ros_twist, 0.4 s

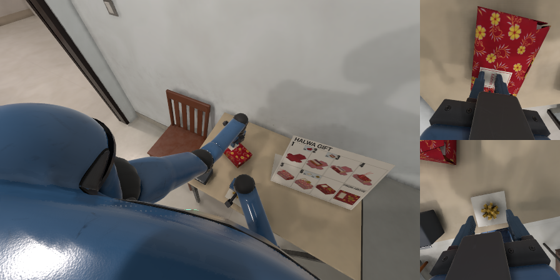R 338 -23 80, 17 -2 -98, -15 -99 0, 71. L 609 96 58, 0 0 -100, -89 46 0, 26. Base. Camera 91 29 866, 50 23 -84, 42 -91 0

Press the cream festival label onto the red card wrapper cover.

right_twist: {linear: {x: 0.000, y: 0.000, z: 0.000}, angular: {x: 0.00, y: 0.00, z: 0.00}}
right_gripper: {position: 0.071}
left_twist: {linear: {x: -0.001, y: -0.001, z: 0.056}, angular: {x: 0.00, y: 0.00, z: 0.00}}
left_gripper: {position: 0.026}
cmd_vel: {linear: {x: 0.000, y: 0.000}, angular: {z: 0.000}}
